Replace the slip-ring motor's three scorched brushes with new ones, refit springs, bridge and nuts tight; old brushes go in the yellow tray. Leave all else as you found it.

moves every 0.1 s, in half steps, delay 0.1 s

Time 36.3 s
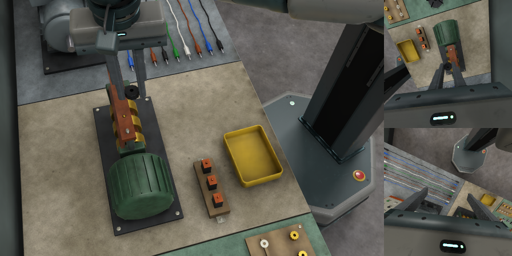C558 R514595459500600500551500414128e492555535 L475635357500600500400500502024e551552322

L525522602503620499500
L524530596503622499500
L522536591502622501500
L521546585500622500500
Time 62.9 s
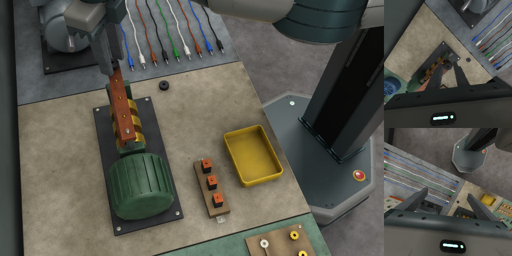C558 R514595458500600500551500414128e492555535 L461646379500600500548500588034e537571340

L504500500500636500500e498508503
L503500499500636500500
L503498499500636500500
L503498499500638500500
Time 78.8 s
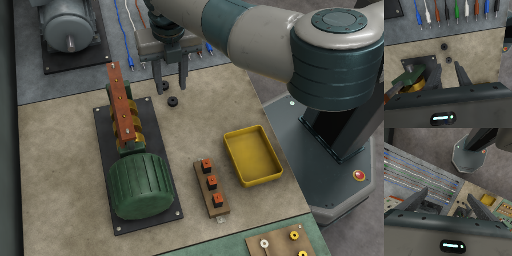C558 R514595458500600500551500414128e492554535 L489674388500600499597500526043e542584326

L482376472
L471382459
L460394446500500500503e512446496
L447414430
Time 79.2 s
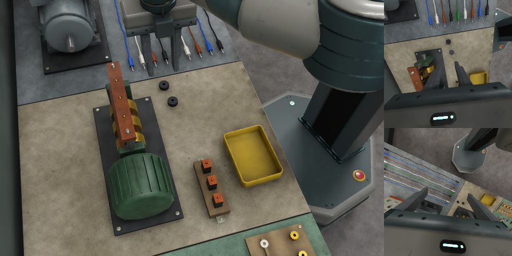C558 R514595459500600500551500414128e492554535 L485653382500600499597500525043e544572324

L436436417
L431462409
L431482409500500500500
L444498426
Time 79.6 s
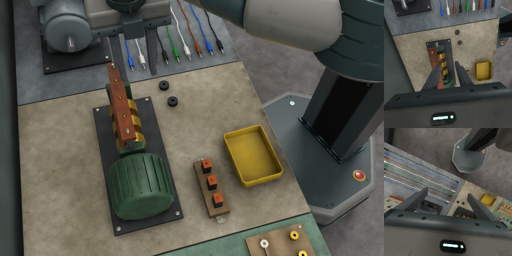C558 R514595458500600500551500414128e492554535 L473643368500600500597500525046e545567323

L461504448
L482504472
hold
hold
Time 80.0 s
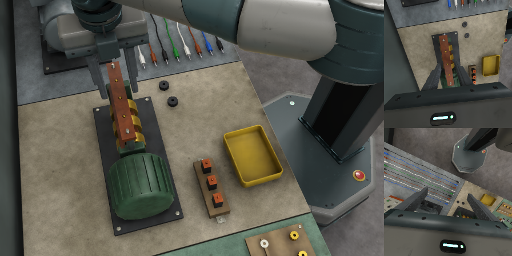C558 R514595459500600500551500414128e492554535 L466643359501600500597499525046e544570325

L503500499
hold
hold
hold
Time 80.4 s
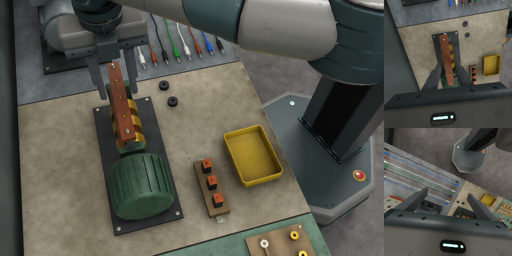C558 R514595458500600500551500414128e492554535 L466643359500600500597500525046e544570325

L503506499500500500497
L503516499
L503524499
L503528499
L504522500
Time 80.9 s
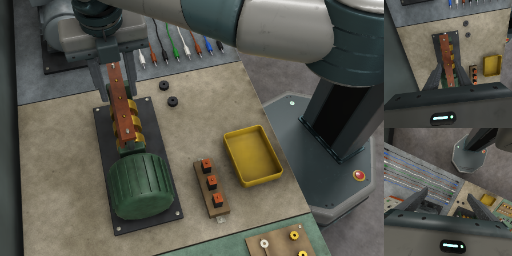C558 R514595459500600500551500414128e492554535 L466646359500600499597500525043e544571325

L504516500
hold
hold
hold
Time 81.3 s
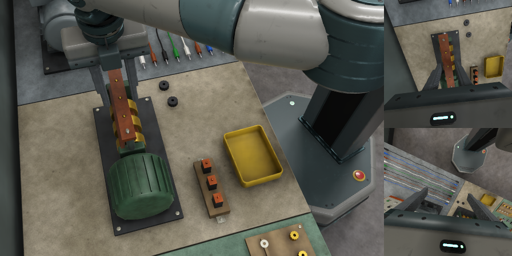C558 R514595458500600500551500414128e492554535 L466649360501600500597500525043e543573325

L503498499502500501491
hold
hold
hold
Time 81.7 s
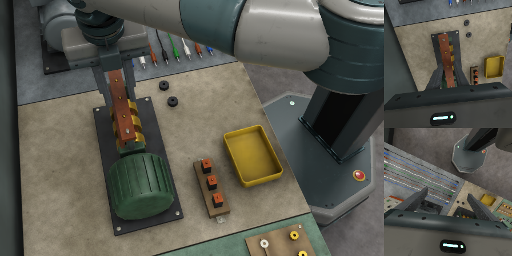C558 R514595459500600500551500414128e492554535 L466649359500600500597500525034e544573324

L503498499500500500466
hold
hold
hold
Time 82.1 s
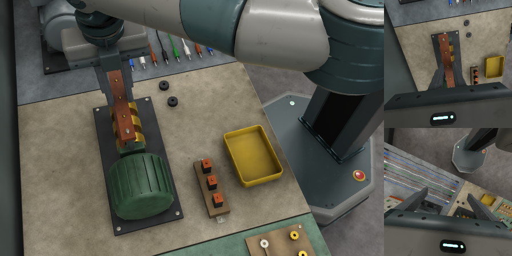C558 R514595458500600500551500414128e492554535 L466649359500600500597500525025e544573324

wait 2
L503488499
L504478500
L503464502
L506456501
L515442509
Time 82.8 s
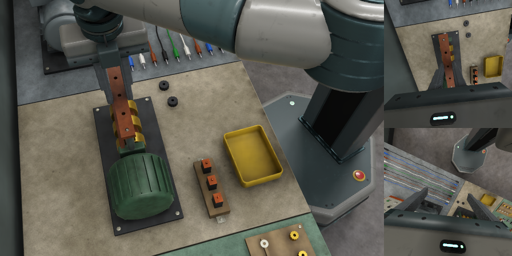C558 R514595458500600500551500414128e492554535 L466646360500600500597500525025e544571325

L529436518
L542448530
L556472539
L572502551e517482480
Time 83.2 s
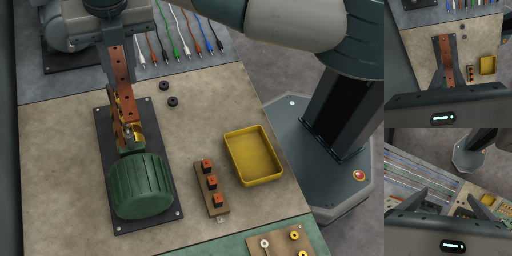C558 R514595459500600500551500414128e492554535 L471637363500600500597500525025e546565322

L585526561
L591548567
L589562566
L583578560
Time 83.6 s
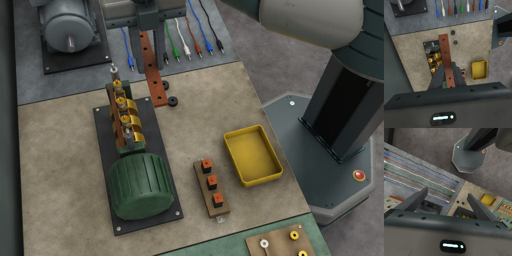C558 R514595458500600500551500414128e492555535 L482640372500600500597500525025e549563319

L576588553
L567598548
L558602542
L551610536500500500500
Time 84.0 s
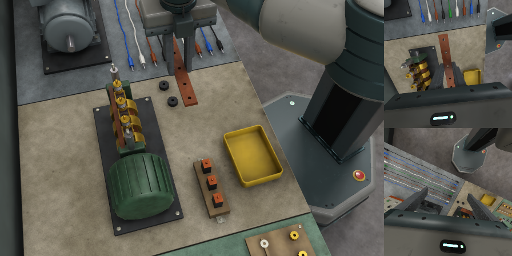C558 R514595459500600500551500414128e492555535 L496655382500600500597500525025e548569318

L542614530
L532614524e484570514
Re500500500 L525610517e486568515
L515588509e490552513
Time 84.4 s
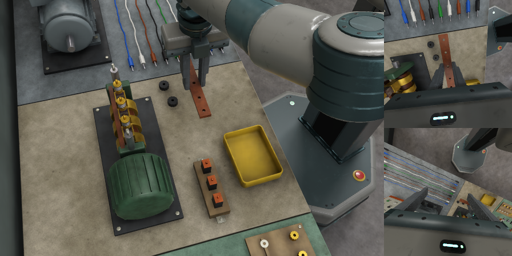C558 R514595459500600500551500414128e492554535 L503675388500600500597500525025e545581320

L510564503e495544509
L504530500
hold
hold
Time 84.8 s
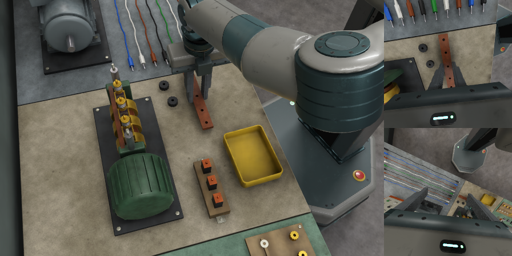C558 R514595458500600500551500414128e492555535 L505689389500600500597500525025e544589321

L503498499
hold
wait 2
L503506499
L503512499
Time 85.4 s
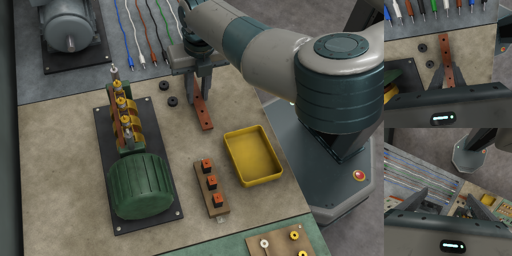C558 R514595458500600500551500414128e492555535 L505689389500600500597500525025e544589321

L503516499
L503512499
L503508499
hold
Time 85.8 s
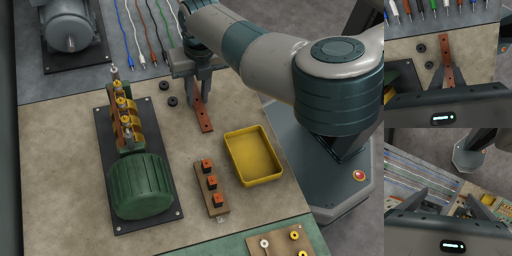C558 R514595458500600500551500414128e492555535 L505692389500600500597500525025e544591322

hold
L503502499500500500517
hold
hold
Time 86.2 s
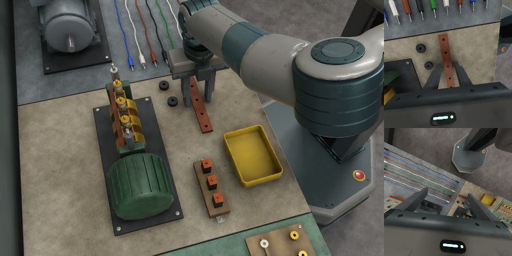C558 R514595458500600500551500414128e492555535 L505692389500600500597500525042e544591321

hold
L503490499
L503476499
L499450497
L497422493
L489398484
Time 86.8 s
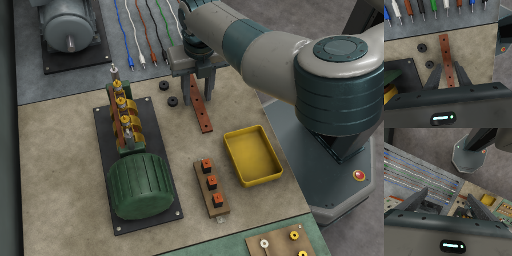C558 R514595458500600500551500414128e492555535 L505689389500600500597500525042e544589321

L481386474
L471386463500500500497
L463390454e517436484
L455398447
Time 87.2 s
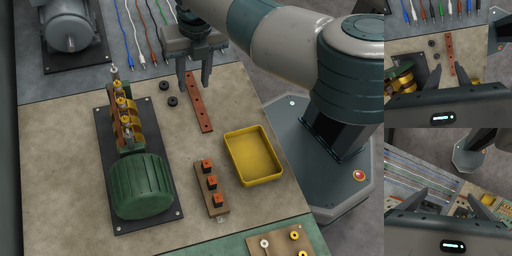C558 R514595459500600500551500414128e492555535 L501670385500600500597500525039e547578318

L449404438
L441414431
L436422424
L432434419499500502497
